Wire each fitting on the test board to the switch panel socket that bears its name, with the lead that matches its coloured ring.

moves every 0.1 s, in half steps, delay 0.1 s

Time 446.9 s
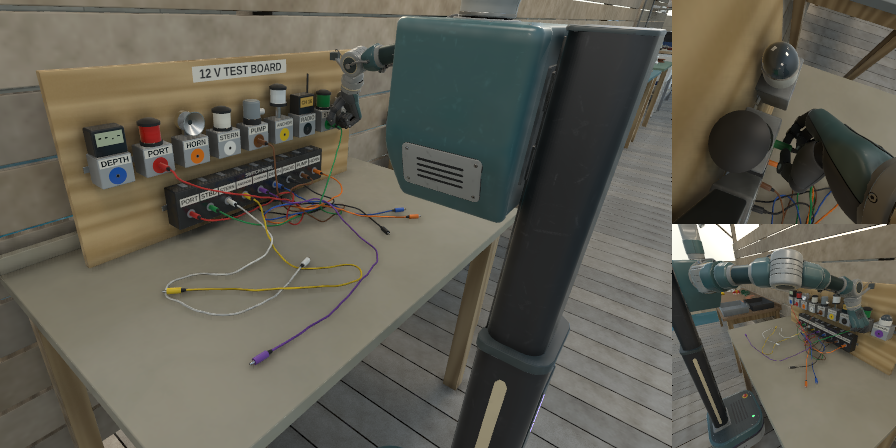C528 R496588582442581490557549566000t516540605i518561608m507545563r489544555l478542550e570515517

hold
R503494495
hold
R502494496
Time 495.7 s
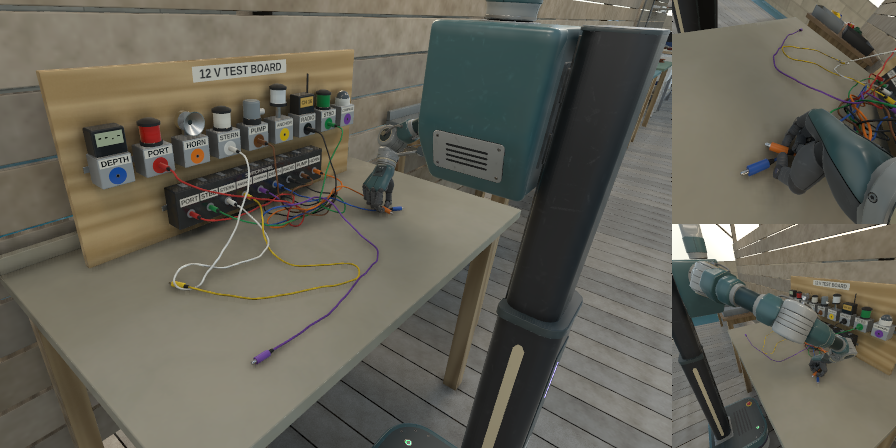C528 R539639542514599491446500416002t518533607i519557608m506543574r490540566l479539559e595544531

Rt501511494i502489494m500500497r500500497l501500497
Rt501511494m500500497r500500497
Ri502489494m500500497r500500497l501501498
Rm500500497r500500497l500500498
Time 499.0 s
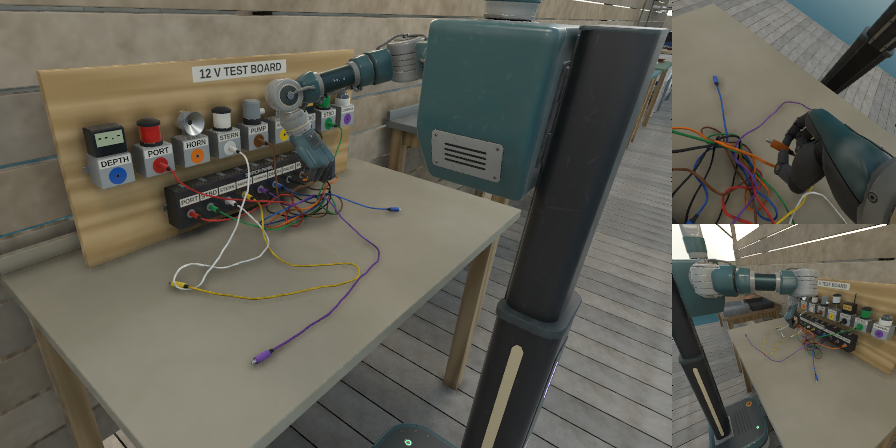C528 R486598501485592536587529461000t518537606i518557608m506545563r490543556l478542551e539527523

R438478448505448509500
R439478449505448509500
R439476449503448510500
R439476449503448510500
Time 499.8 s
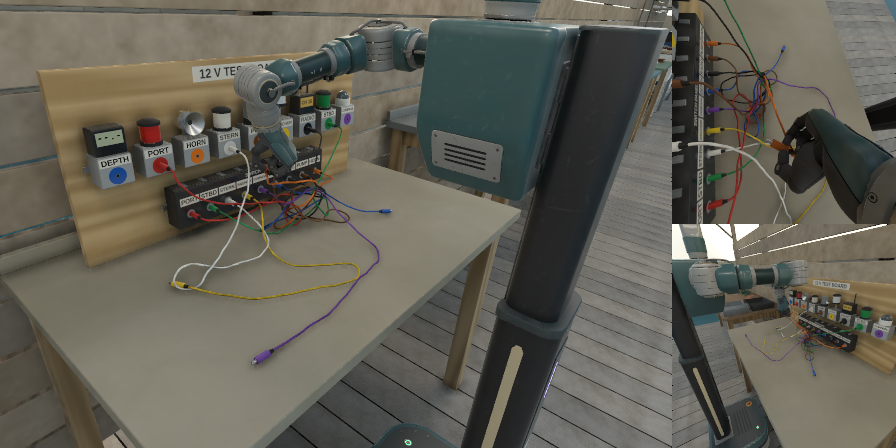C528 R459589479452586516585542533000t518537606i518558608m506545563r490543556l478542551e521520509

R423488489499450511500
R420494510498450510500
R420500533496460508500
R428506545497474505500
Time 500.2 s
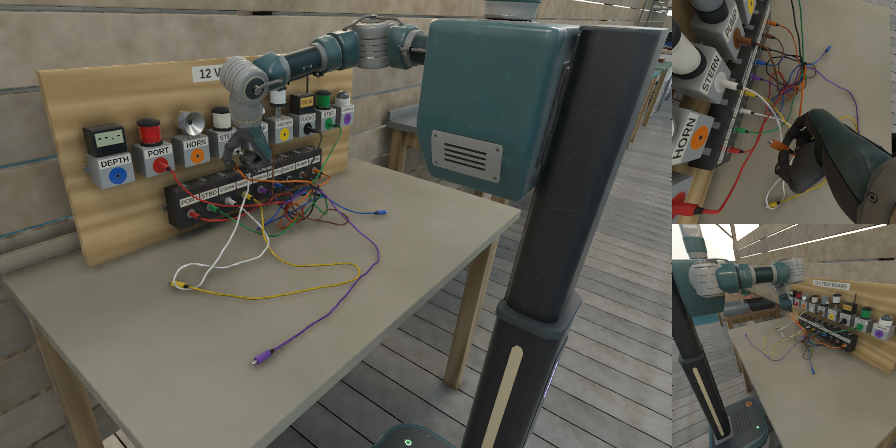C528 R442587476444582495564548560000t517537606i518558608m506545563r490543556l478542551e518518506

R444508542498486504500
R460506531t505527478i508470473
R480502514
R494500502
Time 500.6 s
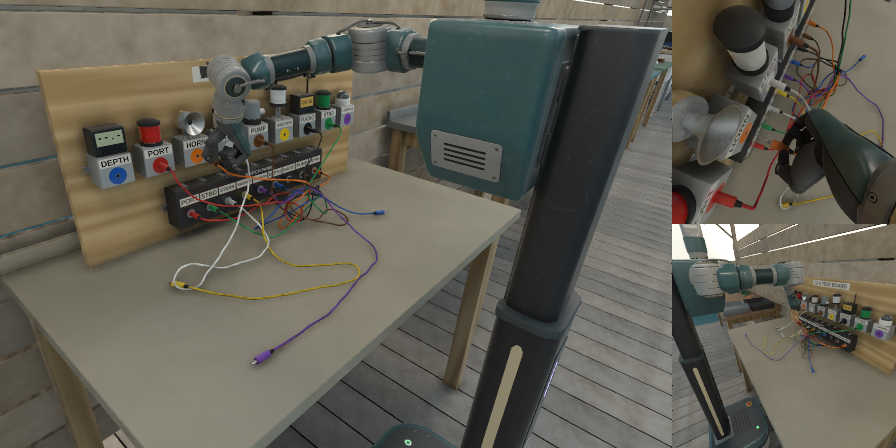C528 R429588484443581486555550567000t517537606i518558608m506545563r490543556l478542551e516521504

hold
hold
hold
hold
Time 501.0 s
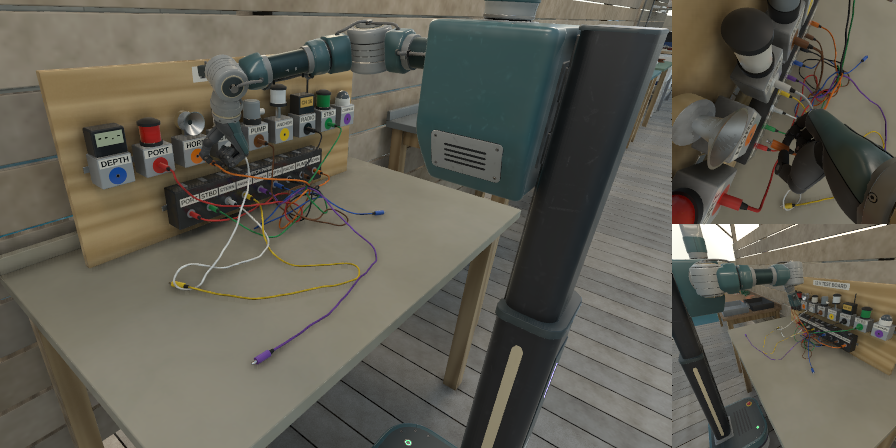C528 R428588485443581486555550567000t517537606i518558608m506545563r490543556l478542551e516521504

hold
R500500497
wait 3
R502500496
hold
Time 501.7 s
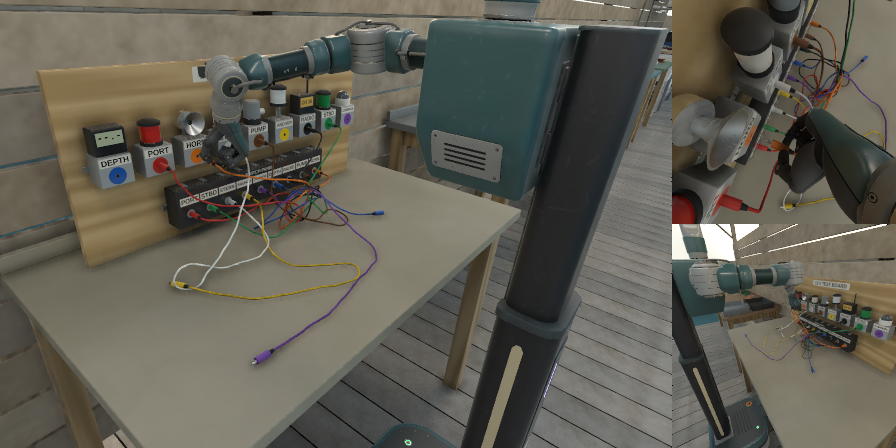C528 R428588485443581486555550567000t517537606i518558608m506545563r490543556l478542551e516521504

R499500498
R491498502500500497500
R485498504
R484498506499500498500
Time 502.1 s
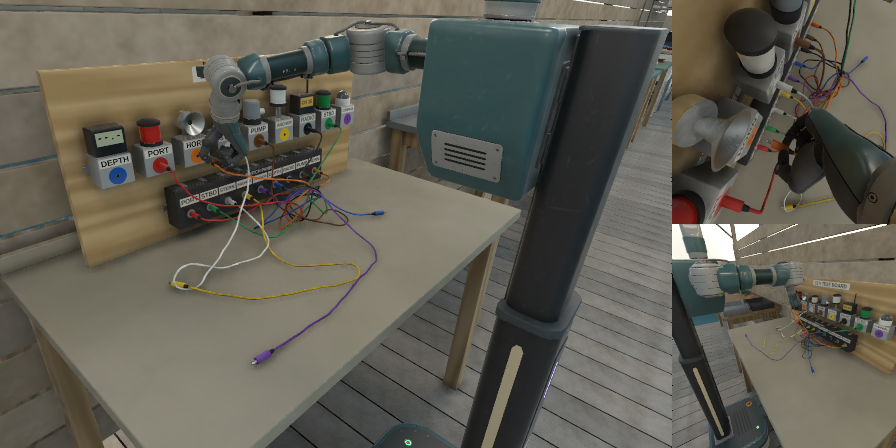C528 R427588486444581486555550567000t517537606i518558608m506545563r490543556l478542551e516521503

R485498507
R488498507
R491498505502500499500
R493498504
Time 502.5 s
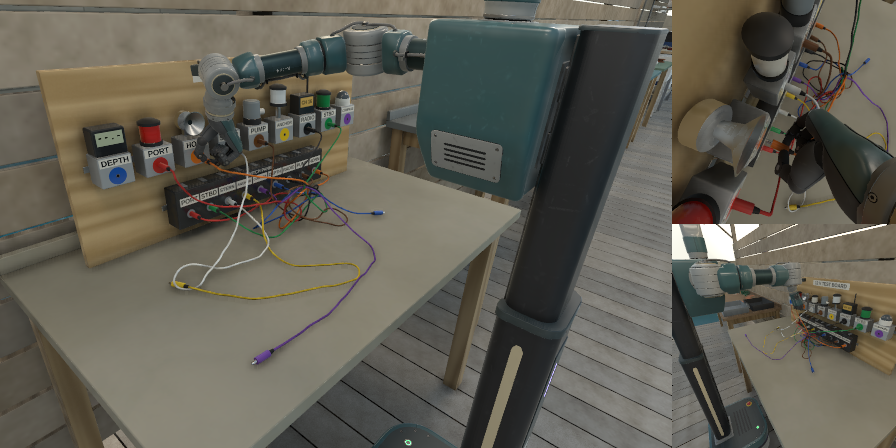C528 R424588488444581485555550567000t517537606i518558608m506545563r490543556l478542551e514522501

R494498502500500500500
R496498501
R497498503
R498496501501504502500
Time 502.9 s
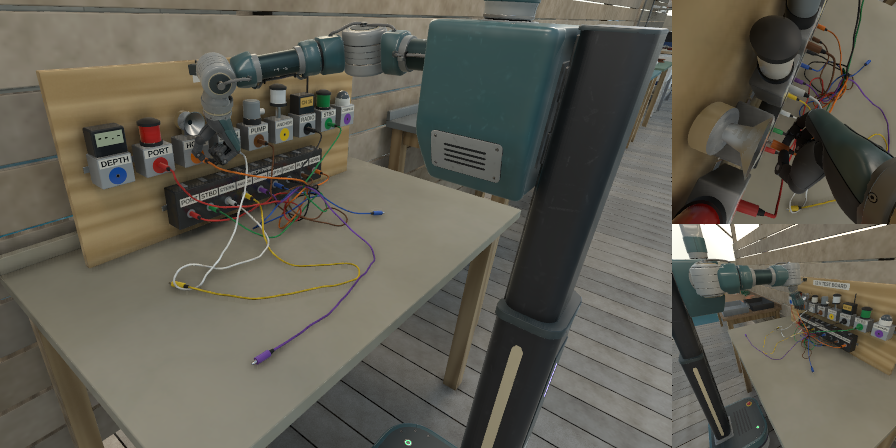C528 R423588489444582485555550567000t517538606i518558608m506545563r490543556l478542551e513522500

R497494500504506505500
R498494501504506505500
R498492501504504505500
hold
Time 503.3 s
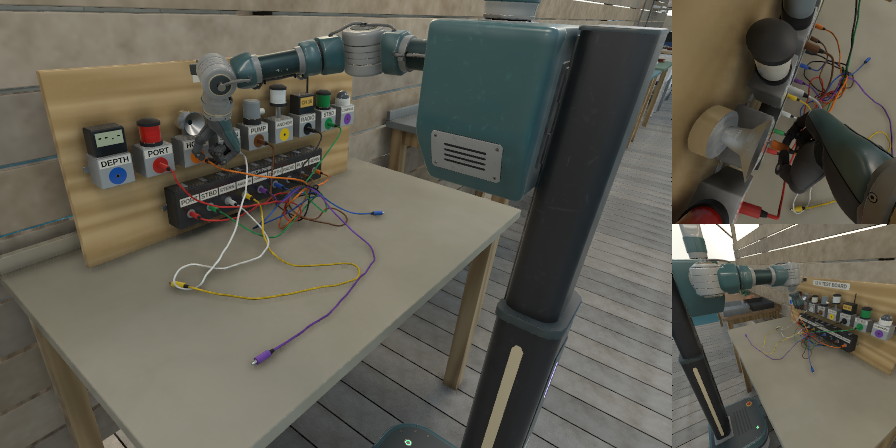C528 R423588489442581488557550566000t517538606i518558608m506545563r490543556l478542551e513522500

R498494501501502502500
hold
hold
hold
hold
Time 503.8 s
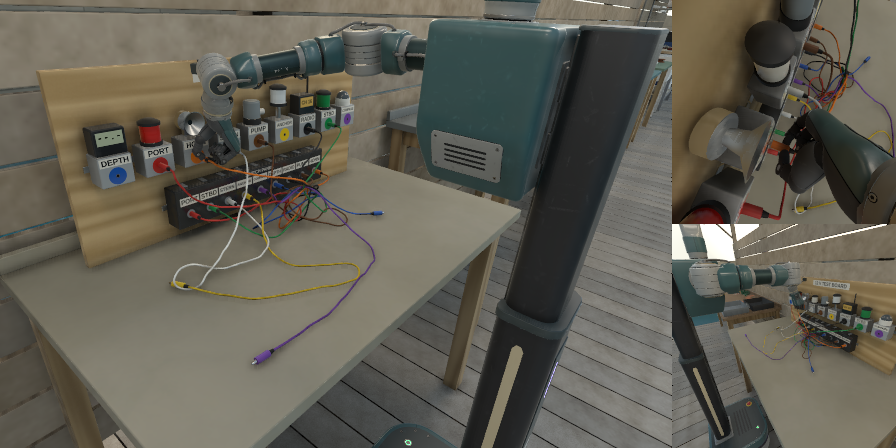C528 R423588490442581489557550565000t516538606i518558609m506545563r490543556l478542551e513522500

R499494498500504497500
R499492498500508497500
R496492501499506498500t505527479i508469472
R494494505
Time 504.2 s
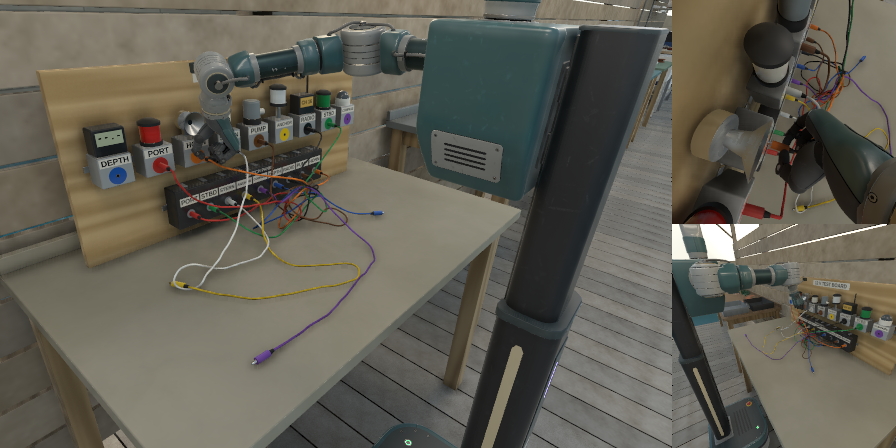C528 R423587490443581491560549563000t517538606i518559609m506545563r490543556l478542551e512521499

R492494509
R491494511
R491494511e495508494
R490494513i509467471e496512495
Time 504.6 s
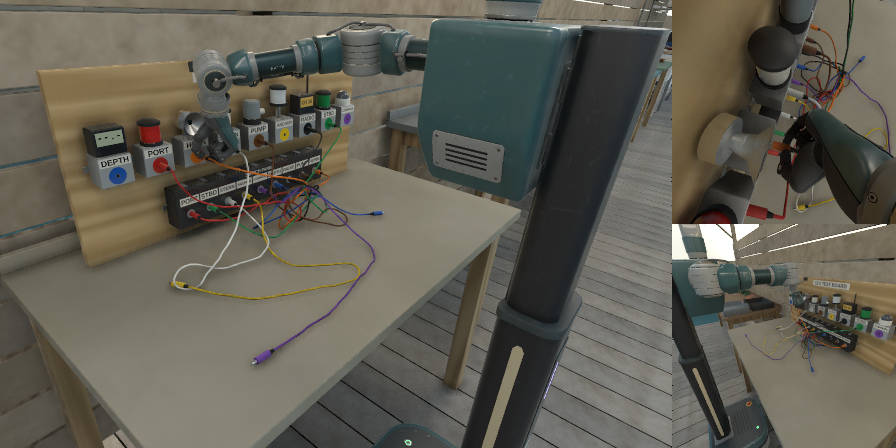C528 R422587491443582490560549563000t514539606i518560609m506545563r490543556l478542551e512522498

R489496515t508524480i509467470e496518495
R487496516e498514494
Rt509526478i508467473
hold
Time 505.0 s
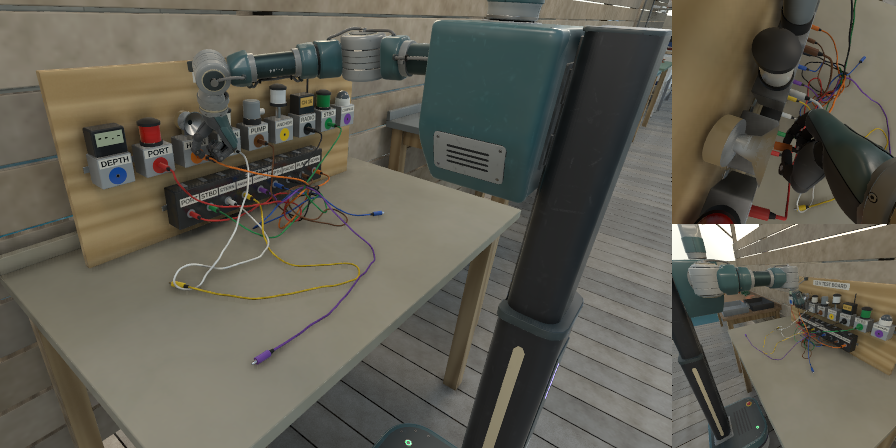C528 R421586491443582490560550563000t513540605i518561609m506545563r490543556l478542551e512525498

hold
hold
R494498505
R497498500e500508500
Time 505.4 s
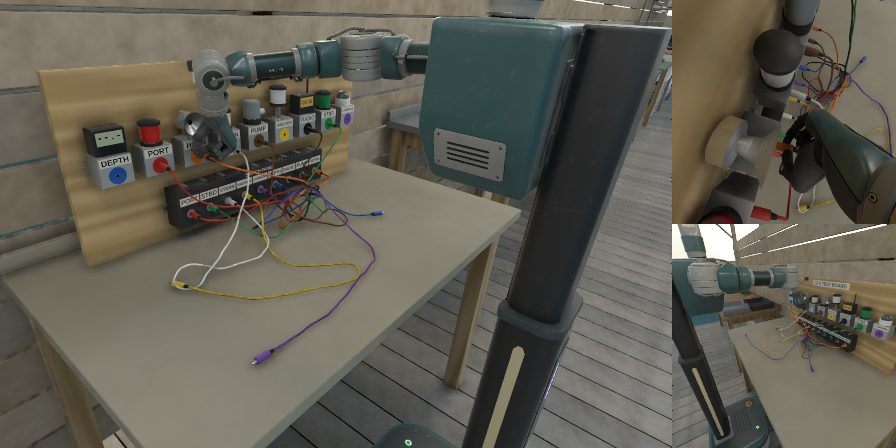C528 R421586491443582490560550563000t512540605i518561609m506545563r490543556l478542551e512525497

R499498496e500512500
R502498493e501506502
R502498493
hold
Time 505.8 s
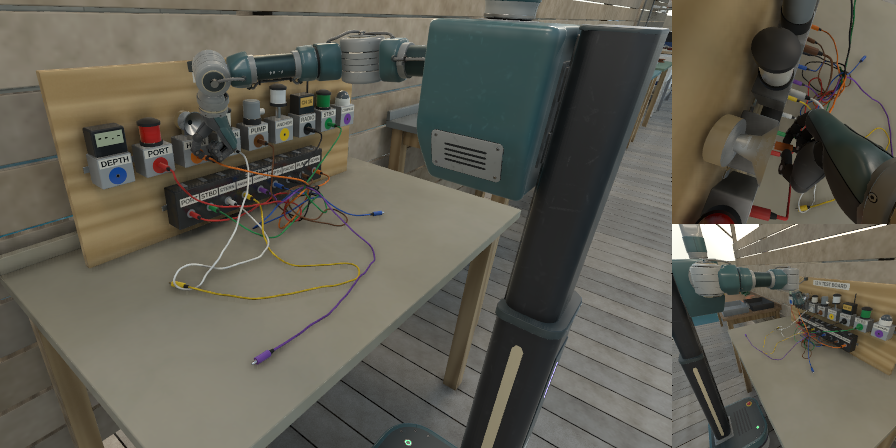C528 R421587491443581491560550563000t513540605i518561609m506545563r490543556l478542551e512526498

hold
R498496494497508497500
R496496493495514494500
R495496494
